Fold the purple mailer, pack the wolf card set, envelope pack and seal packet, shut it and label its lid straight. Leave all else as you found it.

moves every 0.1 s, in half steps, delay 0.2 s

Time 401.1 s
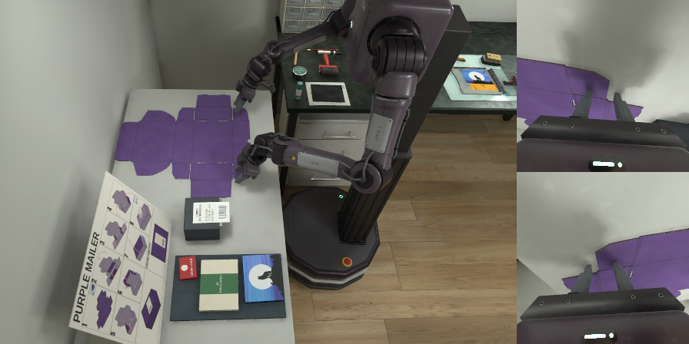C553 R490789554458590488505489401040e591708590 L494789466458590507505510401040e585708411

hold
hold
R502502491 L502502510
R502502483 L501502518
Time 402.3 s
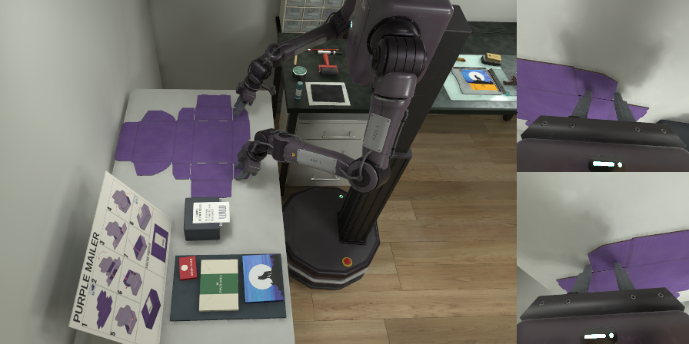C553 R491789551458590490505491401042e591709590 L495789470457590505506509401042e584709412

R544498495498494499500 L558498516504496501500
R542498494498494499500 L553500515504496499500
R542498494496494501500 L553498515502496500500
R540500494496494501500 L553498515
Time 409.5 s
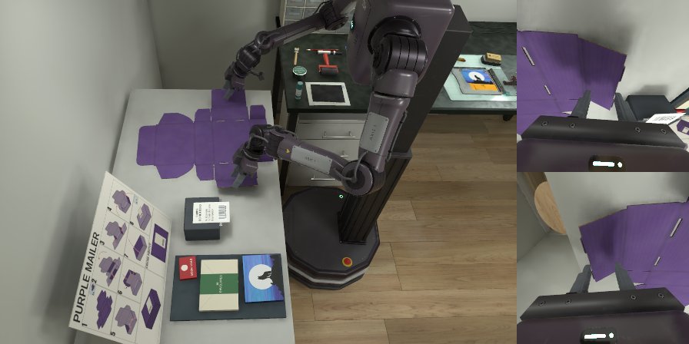C553 R478779565457590511510517402043e580704595 L491779454460589480512483402044e576704406

R508496449 L496494550498502499500
R506502459 L498500542
R504500476 L500500523
R502496493493500498500 L501496504508500500500
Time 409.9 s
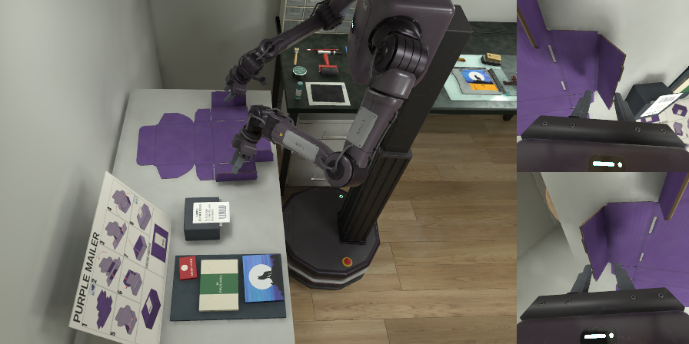C553 R480774555455587520510527404042e576703594 L490774464461587470512473405042e566705412

R498486515485500498500 L504488483517500502500
R491478529479500499500 L500480467521500503510
R464486520477500498500e495512472 L468486473524500504500
R431498497474500496500e451512453 L431498487526500504500
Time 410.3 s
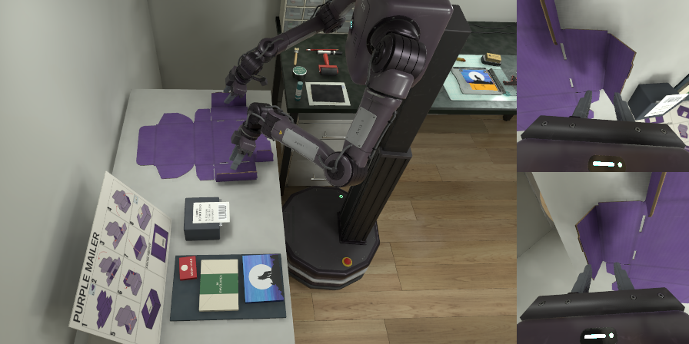C553 R479773554456589514511521403040e578705593 L489773466461589476512479403040e569706411

R410506486472500497500e426504444 L410506494526500504500
R414508485474500496500 L412508495525500502492
R451502488483500498500 L448502497517500502500
R490496494 L489498499
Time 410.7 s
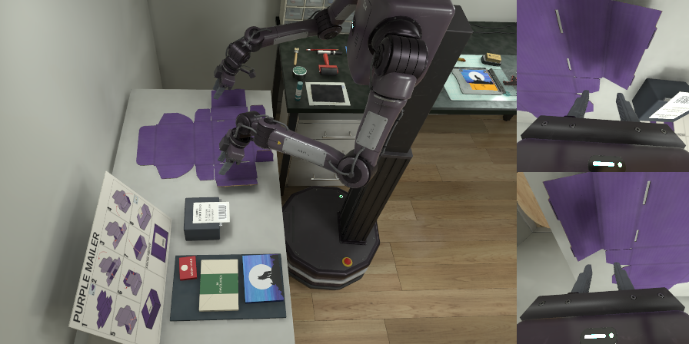C553 R466772555458591497511502401040e571707584 L477772462458591493512498401050e576711418

hold
hold
hold
hold
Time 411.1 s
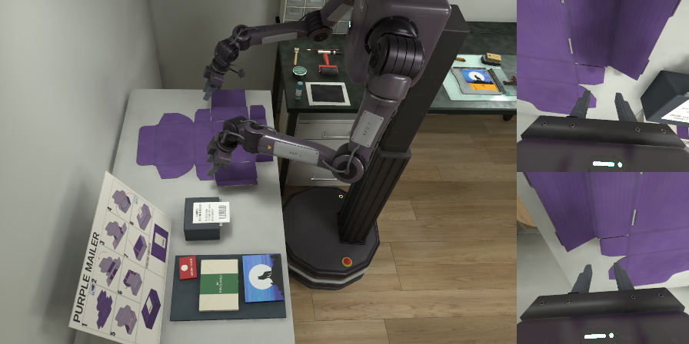C553 R459772553459591490511494401040e566707581 L470772461458591500512505401040e575712422

hold
hold
hold
hold
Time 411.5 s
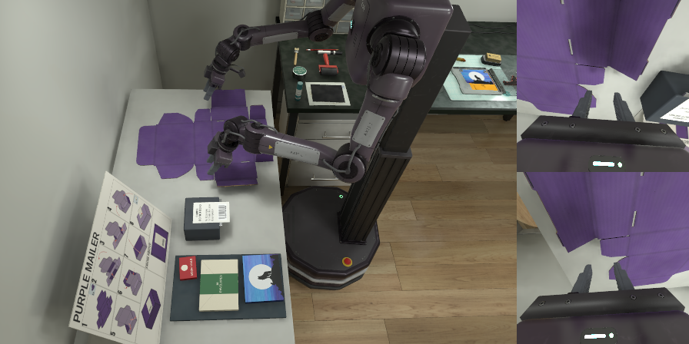C553 R459772553459591490511494401040e566706581 L470772461458591500512505401040e574712423

R502498501
L502498500
L502498500
hold
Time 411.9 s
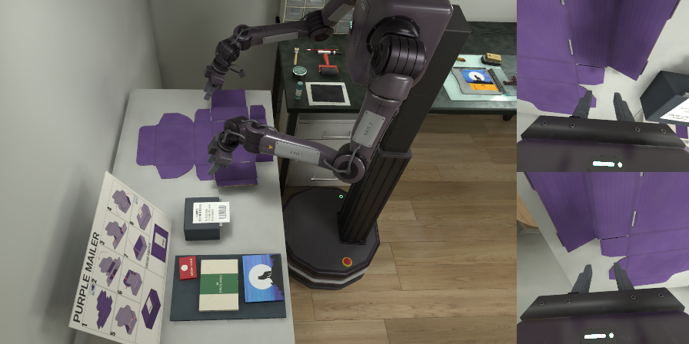C553 R460772553459591490511495401040e566706581 L470772461458591500512505401040e574712422

L504498499
hold
hold
R486520493494500500500 L482522502506500500500
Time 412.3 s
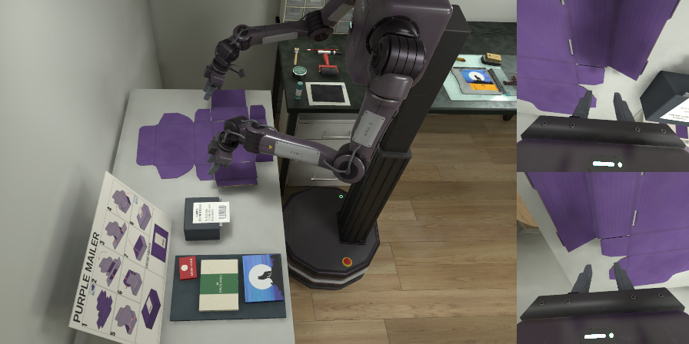C553 R459772553459591490511495401040e566706581 L470772461458591500512505401040e574712422

R470546487490500501500 L465546507511500501500e463496516
R478562487494500500500 L475562508e466496513
R496566493 L495568503
R506550492 L505554505
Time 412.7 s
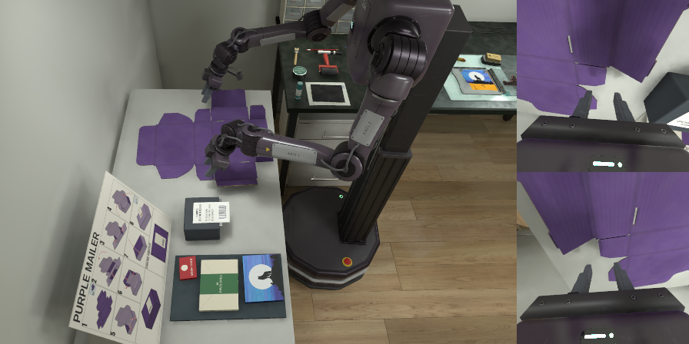C553 R456777552459590487511491401040e562705578 L467777462457590503512509401040e571711424

R509530494 L506532507
R506514490 L505514513
R504504483 L501502518
R502500477 L499502521
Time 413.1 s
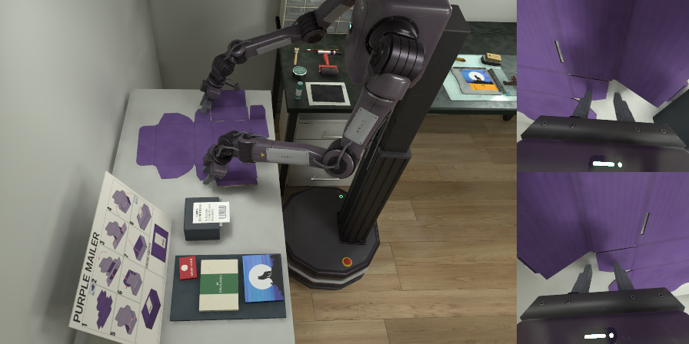C553 R456789550459590486511490401040e559705575 L465789463457590504512510401040e568711426

R504500476 L497500521
R503498487 L500498515
R502496491 L501496512504502501500
R502488491494498500500 L501488512509502502500
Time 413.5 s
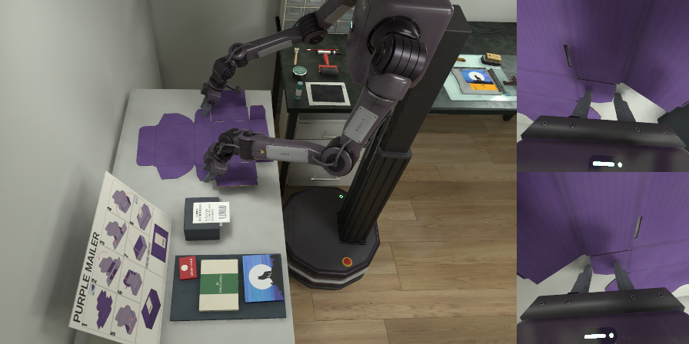C553 R456789547459590487511491401042e559705573 L465789466457590503512509401042e567711428

R504478491488498501500 L501478512511502503500
R505468486484498500500 L501468514515502502500
R506462482481500497500 L501460518519502503500
R506456474477498498500 L500456525524502504500
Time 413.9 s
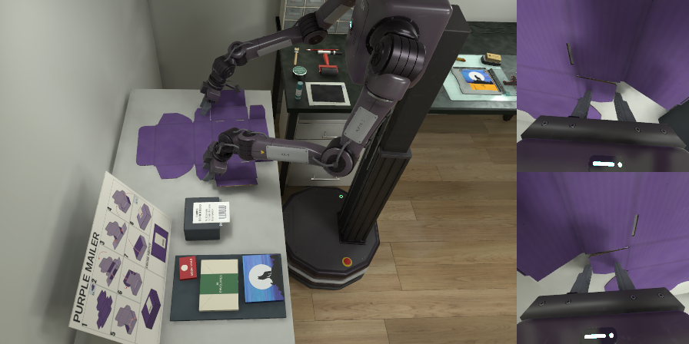C553 R456787547459590484511488401042e560706574 L465787467457590506512512401042e568712428

R506456467475498498500 L500456531526502504500
R506460459474498496500 L498458540526502504500
R508466450474498496500 L498464548525500502500
R508476442477498498500 L496474557523500502500
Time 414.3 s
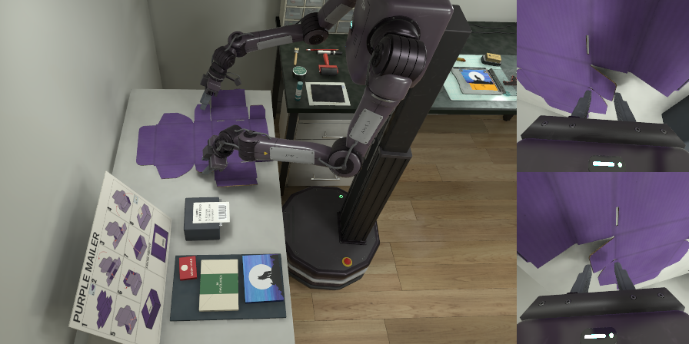C553 R456778545460587472510474404042e561706575 L465778469455587519511526404042e572713429

R509488438481498499500 L495488561519502501500
R508502434 L496502565
R508516434495500497500 L495516563
R509532438497500497500 L496532557
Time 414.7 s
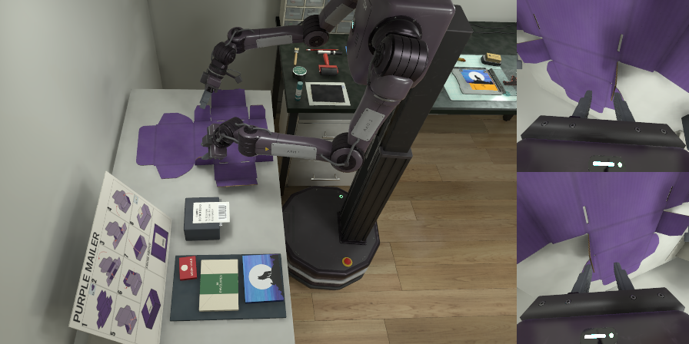C553 R458770534461583459511460409040e561707571 L464770480453582531510540409040e572714434

R508544449 L496544549
R503540464 L497540536
R506540484 L504542517
R509540494 L507540504
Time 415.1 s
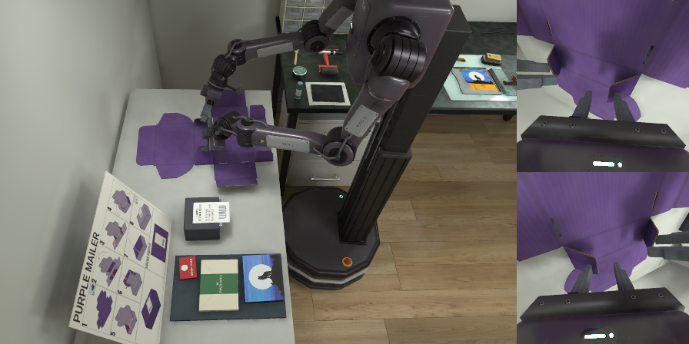C553 R459776521463582457510458410040e561708565 L462776493454583533510542410040e568714440

R507534496 L504534501
R504520499 L502520500
R500502502 L501502498
R500478508502500500500 L502478491
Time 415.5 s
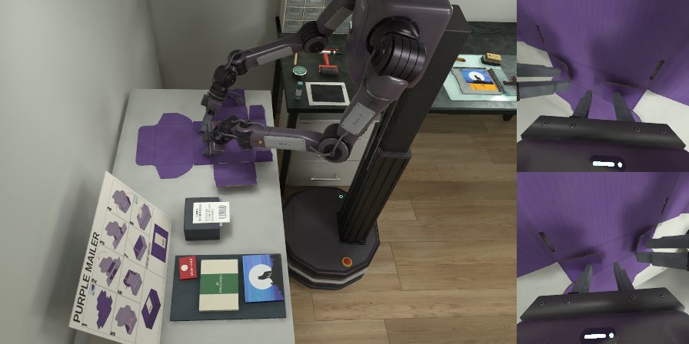C553 R459785519462582457511458410040e559707563 L462785495454582533510542410040e566713442

R499452519504500501500 L503454481496500499500e505500480
R497436538506500500500 L507438463494500500500
R499438554508500500500 L511436446492500500500
R501442570509500502500 L516444432491500498500
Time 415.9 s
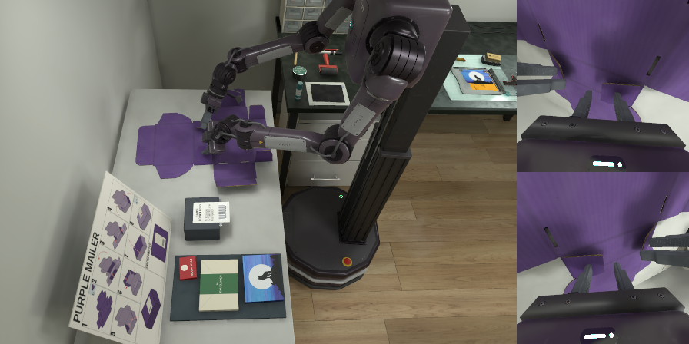C553 R459780521462583458511459409040e561708565 L462780493454583532510541409040e568713440

R506452571509500502500 L520452433491500498500
R505472544 L516472457
R503490514 L506490484
hold
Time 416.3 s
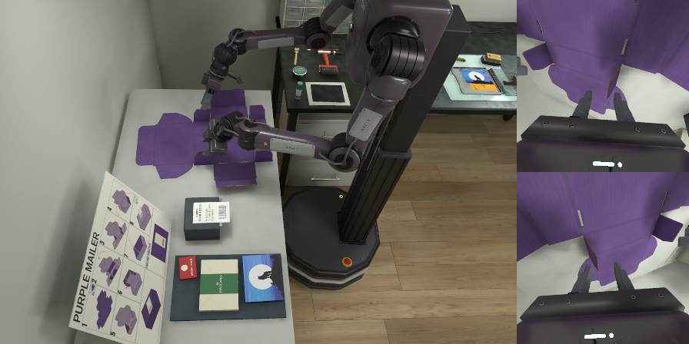C553 R459768535461585464511465407040e563708571 L465768480454585526511535407040e573714433

hold
hold
hold
R504498501
